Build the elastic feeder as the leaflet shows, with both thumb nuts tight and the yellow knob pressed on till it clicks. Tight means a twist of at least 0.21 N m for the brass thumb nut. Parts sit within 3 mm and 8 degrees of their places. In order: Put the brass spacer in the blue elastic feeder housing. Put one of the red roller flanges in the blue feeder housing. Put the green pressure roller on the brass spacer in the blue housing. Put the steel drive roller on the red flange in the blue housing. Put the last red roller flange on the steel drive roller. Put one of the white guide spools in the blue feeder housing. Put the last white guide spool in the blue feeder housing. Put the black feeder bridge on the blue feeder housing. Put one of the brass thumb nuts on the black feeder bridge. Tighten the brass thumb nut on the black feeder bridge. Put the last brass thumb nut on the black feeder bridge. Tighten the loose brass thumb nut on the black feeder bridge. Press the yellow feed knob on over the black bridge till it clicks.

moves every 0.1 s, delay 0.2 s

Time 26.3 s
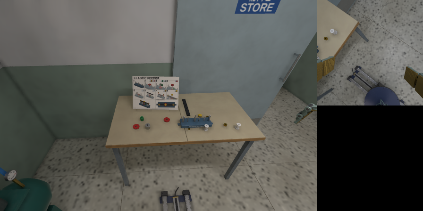C539 R668623347506597523552517417176e598454281

hold
R498502502500497500497
R494504506500493500490
R486510512499485500500
R478515518498476500492
R473519523498470500500
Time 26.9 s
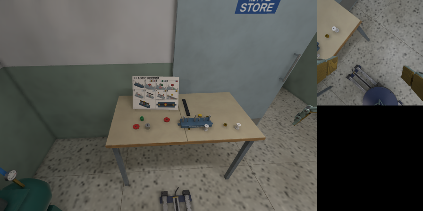C539 R666624349504597524558517420166e598454282

R470521526498467500491
R468522526499465500500
R468522527499465501491
R468522526499465501500
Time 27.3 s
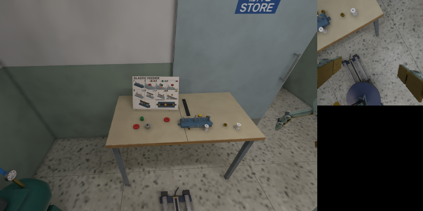C539 R654632358496598519587513453149e601458291

R468521527499465500491
R468522526500466500500
R468521526500466499491
R469522527500466499500
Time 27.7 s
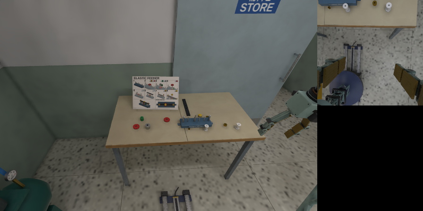C539 R639643371488599511599512509131e603465309

R468522527500465499491
R469522526500465500500
R469521526501466499491
R469521526501466499500
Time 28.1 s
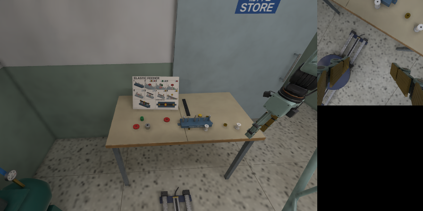C539 R628651381486599503585510551114e601470320

R468521526502466499492
R469522527502466499500
R469522526502466499491
R469522526502466499500
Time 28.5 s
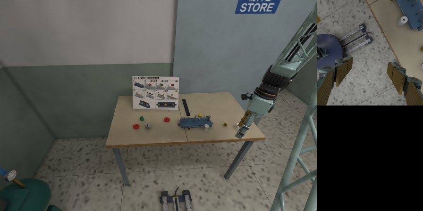C539 R615660392488599496549509587097e595477335

R469522526502466499491
R469521526503466499500
R469521527503466499492
R469521526503466500500
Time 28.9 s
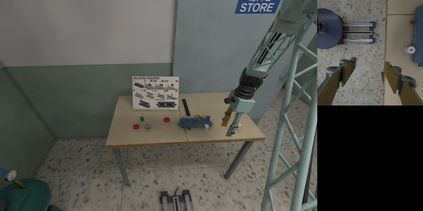C539 R602669403493599492500508600079e587485349

R469522526503466500491
R469522527504466500500
R469522526504465500491
R469521527504465500500
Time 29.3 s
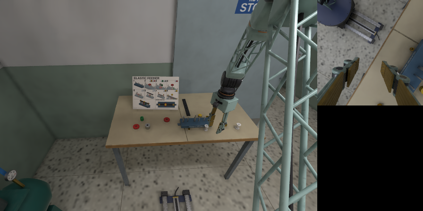C539 R588679414498600492451506587062e577492360

R469521527503466501492
R469521527503466501500
R469522526504466502492
R469521525504466502500
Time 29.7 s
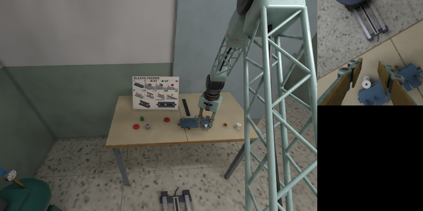C539 R574689427501600495411504546045e564503372

R472520524503468502500
R477516520503475502500
R485511514503483502500
R492504507503491501500
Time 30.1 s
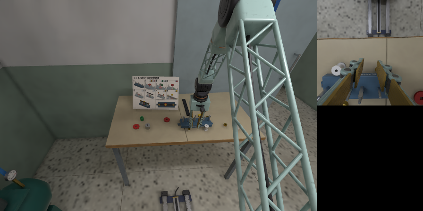C539 R562697437501600498400501502037e557511379

R498501503502497501497
hold
hold
hold
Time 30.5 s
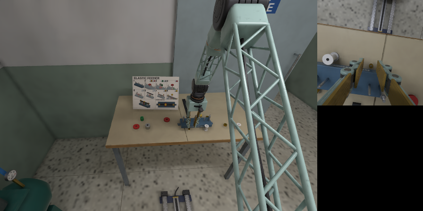C539 R560699439501600500400500493036e556512380

hold
R499501500
R498504502
R496508504
R495514506
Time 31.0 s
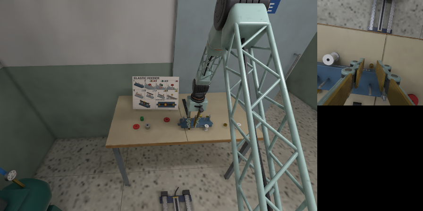C539 R560699439500600500400500494034e556512380

R495519506
R497522504
R499521501
R500516500
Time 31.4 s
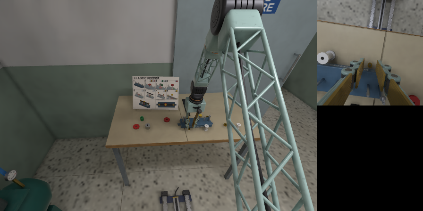C539 R558704441500600500400500494034e555517383

R500512500
R500507500
hold
hold
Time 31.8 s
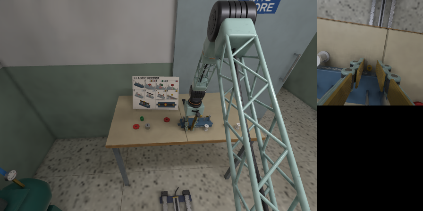C539 R558712441500600500400500494034e555523386

R500499500500500500477
hold
hold
hold
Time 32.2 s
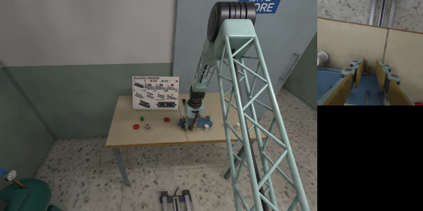C539 R558712441500600500400500494034e555523387

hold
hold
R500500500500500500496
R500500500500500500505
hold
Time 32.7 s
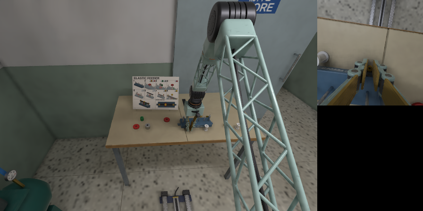C539 R558712441500600500400500494014e555523387

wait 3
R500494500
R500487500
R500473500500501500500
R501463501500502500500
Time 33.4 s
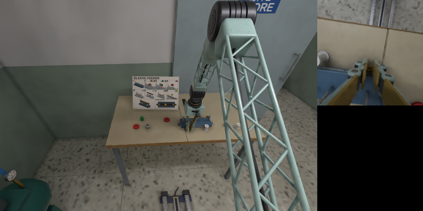C539 R558709441500600500400500494014e555521385

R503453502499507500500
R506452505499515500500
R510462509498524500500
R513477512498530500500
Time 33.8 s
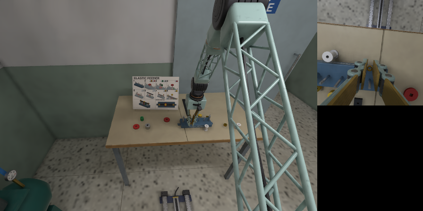C539 R559694442500600501400500501015e555512379

R514491514499532500500
R514496513500533500500
R514499513501533500500
R514499513501533500500
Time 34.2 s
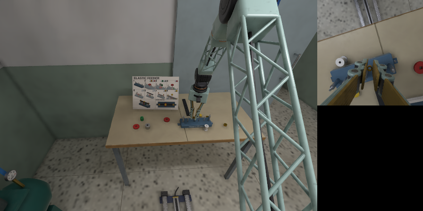C539 R564685447500600499410500543014e558506376

R514499513500533500500
R514498513500532499500
R513499513501532499500
R513499512501532499500
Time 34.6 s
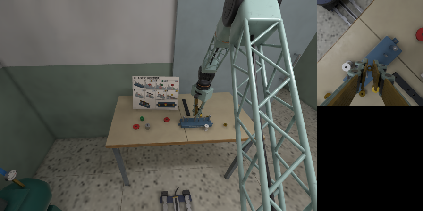C539 R570684452499600499441500581014e561509377

R513500511501530500500
R512502511501527500500
R507507507501517500500
R503511503501508499500
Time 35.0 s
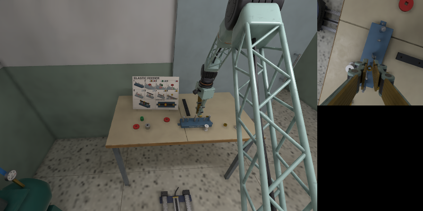C539 R575684457500600500482500598014e565512379

R501508501
R500503500
hold
hold
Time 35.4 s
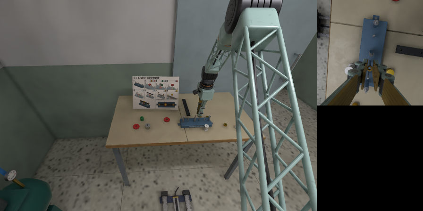C539 R577687459500600500494500600014e566515381

R500505500
R500509501
R500512501
R500510500
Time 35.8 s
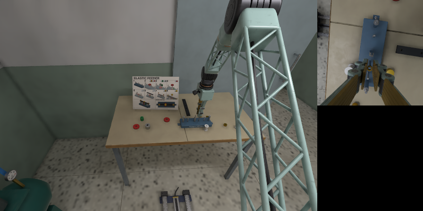C539 R577689459500600500494500600014e566516381

R500511500
R500514500
R500518500
R500520500
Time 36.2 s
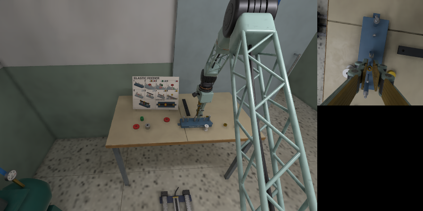C539 R577693459500600500494500600014e566518383

R500520500
R500518500
R500513500
R500509500
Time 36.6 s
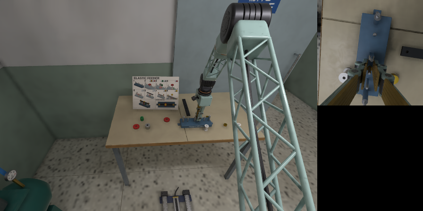C539 R577701459500600500494500600014e567524386

R500504500
hold
hold
R500500500
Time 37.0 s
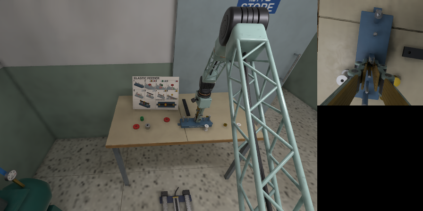C539 R577704459500600500494500600014e567526387

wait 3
R500500500500500500514
R500500500500500500511
hold
hold
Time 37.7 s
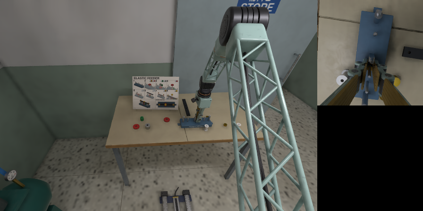C539 R577704459500600500494500600017e567526387

R500498500
R500493500
R500483500
R499468500
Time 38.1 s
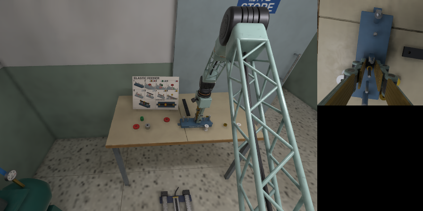C539 R577704459500600500494500600025e567526387

R494458500500502502506
R482453503501507507500
R469461504502511512516
R459478505504514516500
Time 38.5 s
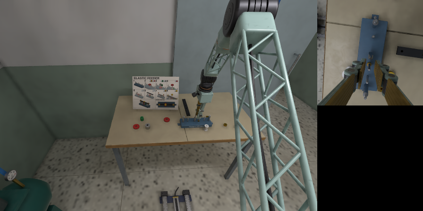C539 R575690459498600502496498600029e566518383

R453494506505515518512
R455503507505515518500
R458504506505514517500
R462505506505513517510
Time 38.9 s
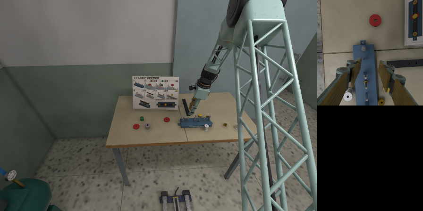C539 R557682461480597510517494598052e565510377

R464506505505512516500
R466507505504512516500
R467506505504512515500
R468508505505511515509
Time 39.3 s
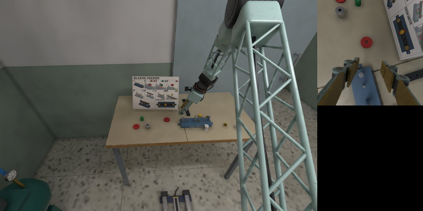C539 R541684463464591521537493593062e564510378

R467510505505511514500
R467513505505511514500
R470517504504511513503
R477525504504509510500
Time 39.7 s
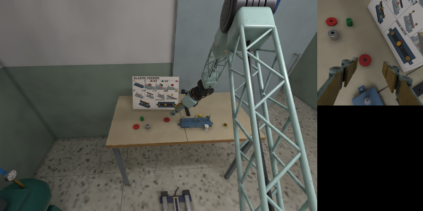C539 R526688466451580534554497584071e561516382

R485530503503506507500
R493527501
R498517500
R500508499501500501500
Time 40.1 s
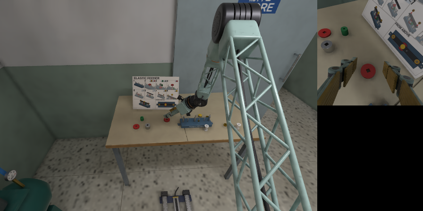C539 R519697467448574541562500578074e559524387

hold
hold
hold
R499505501
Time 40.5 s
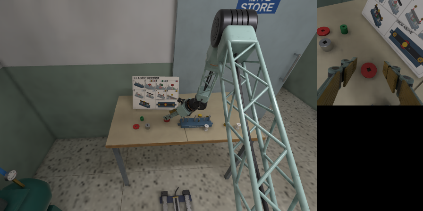C539 R518700467447573542562500578074e560528389

R497511502
R494519504
R493523505
R494520505
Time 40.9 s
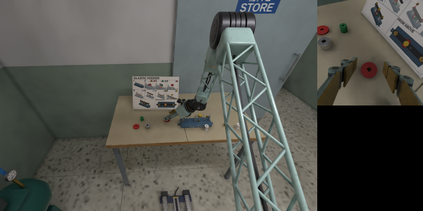C539 R518703467447574542562500579074e559530390

R496515503
R498506502
R499502501
R500500500500501500500
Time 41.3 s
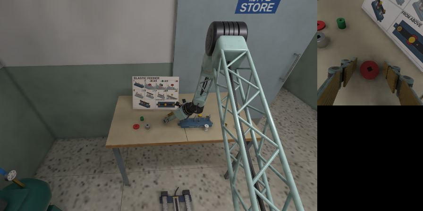C539 R515711469446573542562500579074e558537394

R500500499500501500475
hold
R500500500
hold
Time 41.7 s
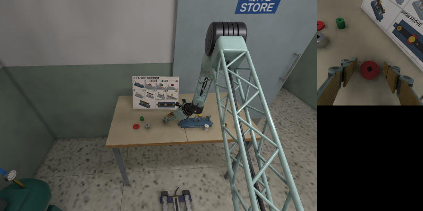C539 R515711469447573542563500578073e558538394

hold
hold
hold
R500500500500500500496
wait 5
R500493500
R500484500
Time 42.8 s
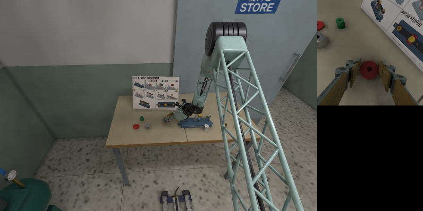C539 R515711469447573542563500578053e557538394

R501470500
R503458499500499500500
R514451496499498500500
R527451495499496500500
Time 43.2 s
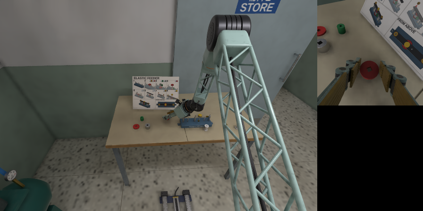C539 R516702469447573543563500578053e557532391

R542464492499494501500
R553479490499493501500
R560490489499493502500
R562495488499493501500
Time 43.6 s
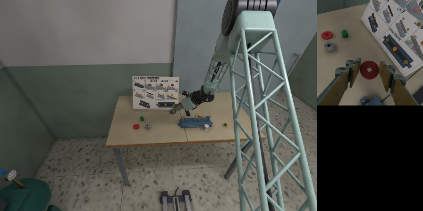C539 R529685467446574540559499581053e565517382

R562497488500494501500
R561498487500494500500
R557499488499494500500
R548501490499494500500
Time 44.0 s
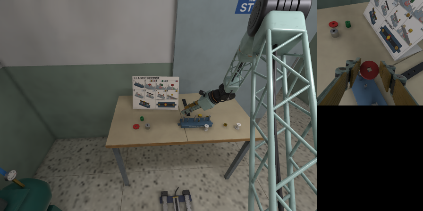C539 R554682461441573535551500586053e585517378

R531507495
R515511497
R504510499
R501504500500500499500
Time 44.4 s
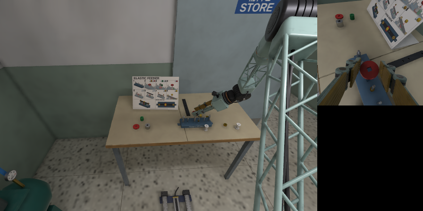C539 R571684458438572531545501589053e600521376

hold
hold
R499501500
R499503500
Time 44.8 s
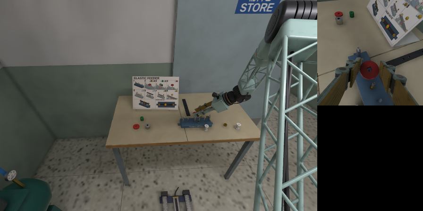C539 R571685458439573531545500589053e600522376

R500506500
R500508500
R500509500
R500510500
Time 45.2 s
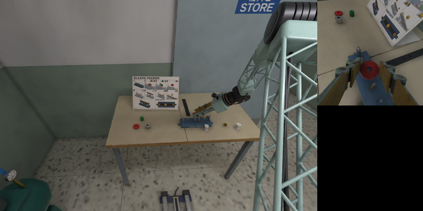C539 R571687458439573531545500589053e600523377

R500510499
R500510500
R500511500
R500513500
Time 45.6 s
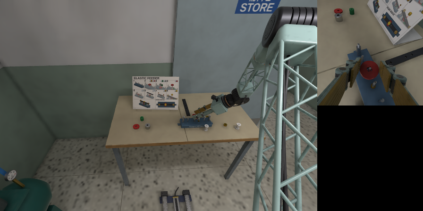C539 R571691458439573531545500589053e601526378

R500516500
R500518500
R500519500
R500517500
